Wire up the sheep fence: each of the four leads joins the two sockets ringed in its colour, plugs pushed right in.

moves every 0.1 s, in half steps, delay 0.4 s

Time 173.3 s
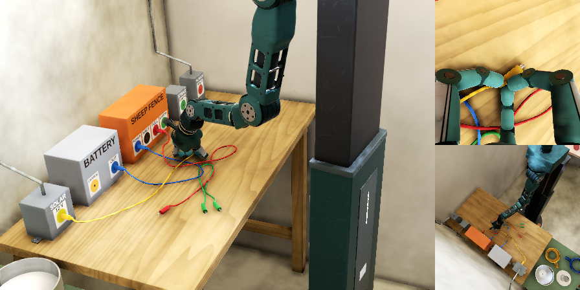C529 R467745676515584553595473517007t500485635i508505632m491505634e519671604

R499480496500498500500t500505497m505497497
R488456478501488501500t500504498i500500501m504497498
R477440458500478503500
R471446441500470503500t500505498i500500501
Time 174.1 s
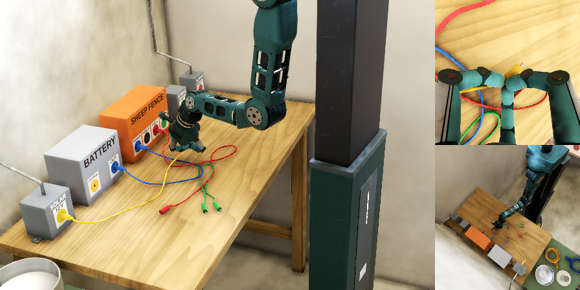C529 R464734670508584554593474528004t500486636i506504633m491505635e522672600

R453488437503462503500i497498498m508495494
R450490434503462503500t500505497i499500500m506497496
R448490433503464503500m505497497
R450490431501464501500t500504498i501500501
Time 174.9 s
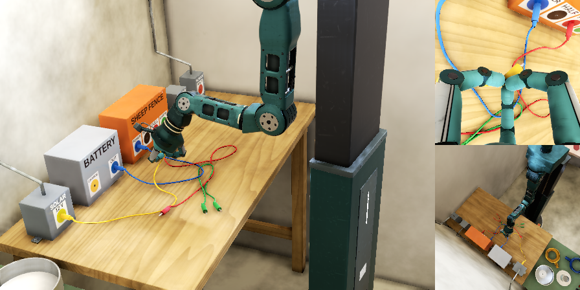C529 R443725640474581553565474572003t500487637i505503634m491505637e529673593

R447504443503462503500m507496495
R443514450503464503500t500505497i499500500m505497497
R437524456503464500500
R430534460503462500500
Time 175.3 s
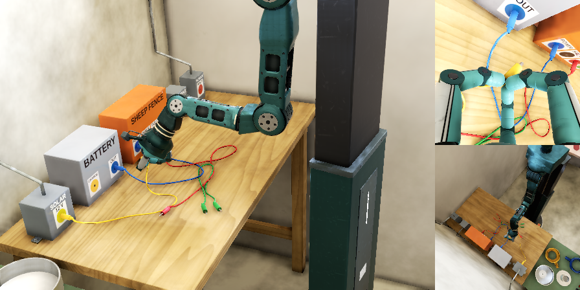C529 R431723626458579545544474586003t500487638i505503634m491505637e526673594

R426542464503464500500t500506496i498499499m507496495
R436540471501470501500t500506496i498499498m508496495
R450534477501476501500t500507496i497498498m509495494
R473520488500486500500t500507495i496498497m510494493
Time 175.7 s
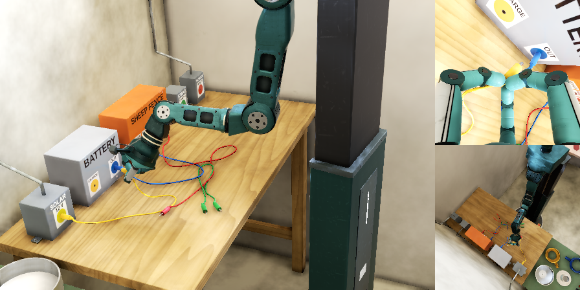C529 R420726617449578536523472593003t500487638i505503634m491505637e519672596

Rt500507495i495497497
R500502500i496498497
R503502500500500500500t500506496i498499499m508495494
R500502500
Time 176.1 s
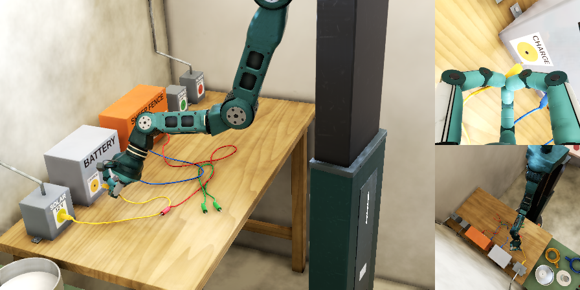C529 R407733611442577527504470595002t500489637i505503634m491505638e506669598

R494504503
R490504504
R489502506500498500500
R489502506
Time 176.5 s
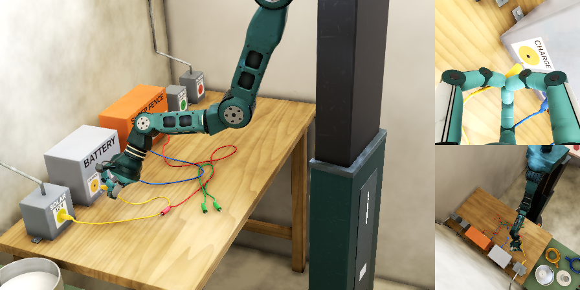C529 R407733611441577526503470595002t500489637i505503634m491505638e504668599

R490502504501500501500
R490502504
R492502503503500503500
R490500504503500506500
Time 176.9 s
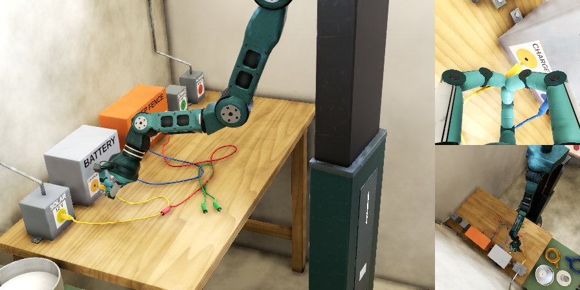C529 R405734612441577525502470595002t500489637i505503634m490505638e501667599

R490500504503500506500
R487498507501500504500
R483498509501500504500t500507495i497498497m510494493
R480500509i496498497
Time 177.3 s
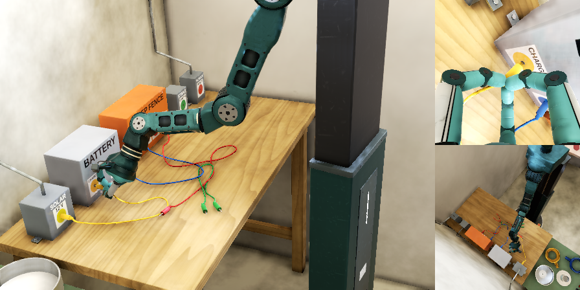C529 R403734612440576527503469595002t500489637i505503634m490505638e500667600

R476500510m511494492
R475498512
R473496513
R473496513
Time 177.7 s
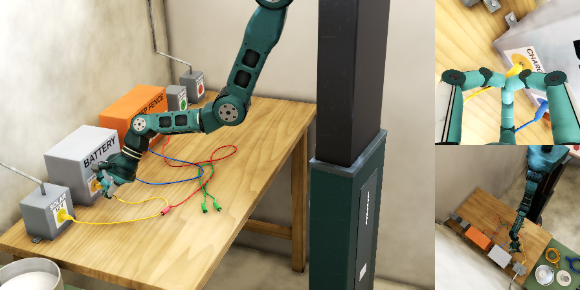C529 R403734613439574527503468595002t500489637i504503634m490506638e500667600

hold
hold
Rt500510494i493496496m514492490
R479494510t500515489i487493489m520488482
